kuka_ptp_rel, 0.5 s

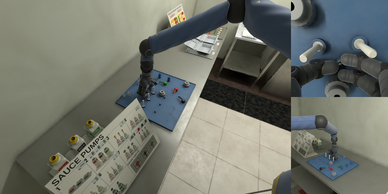R joints 100 45 -124 87 -63 8 48, 827 -425 14, 1 0 -100, 12 99 0, 1, tips 0 -13 159, 15 11 161, -15 8 159. Torso joints 726. Base. Camera 479 161 729, 35 -58 -74, -85 -52 1

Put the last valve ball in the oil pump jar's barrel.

PTP_REL {A1 2.50, A2 -2.37, A3 1.73, A4 1.61, A5 -3.10, A6 1.26, A7 3.53}
GRIP(0.4)
SET_base({forward 0.0, left 0.1, turn_left 0.04})
